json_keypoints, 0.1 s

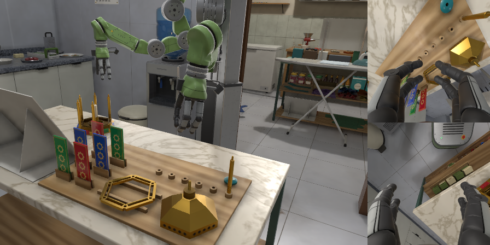R 451 -284 1001, 0 0 -100, 0 100 0, 126, tips 18 -74 147, 18 74 147, -18 74 147, -18 -74 147. L 376 597 1014, 17 -5 -98, 17 99 -2, 24, tips 18 20 147, 18 -20 146, -18 -20 147, -18 20 147. Base. Camera 716 1288 1315, -41 -84 -35, -90 43 3
{"right": {"points": [451.4, -283.7, 1121.0, 451.2, -356.6, 1000.9, 451.2, -210.5, 1001.0], "thumb": [18.4, -73.8, 146.7], "index": [18.4, 73.7, 146.7], "middle": [-18.4, 73.7, 146.7], "ring": [-18.4, -73.6, 146.7]}, "left": {"points": [355.4, 602.9, 1132.1, 379.8, 618.8, 1013.6, 372.3, 575.1, 1014.5], "thumb": [18.0, 20.2, 147.0], "index": [18.4, -20.2, 146.2], "middle": [-18.4, -19.9, 146.8], "ring": [-18.4, 20.0, 146.7]}, "base": [0.0, 0.0, 0.000]}

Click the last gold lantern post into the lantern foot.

{"right": {"points": [451.4, -283.4, 1121.0, 451.2, -356.5, 1001.0, 451.2, -210.4, 1001.0]}, "left": {"points": [331.3, 651.7, 1133.1, 355.6, 670.0, 1014.8, 348.3, 625.6, 1015.0], "index": [18.4, -20.3, 146.0], "middle": [-18.4, -19.5, 146.6], "ring": [-18.4, 19.4, 146.5]}, "base": [-0.1, 0.0, 0.000]}
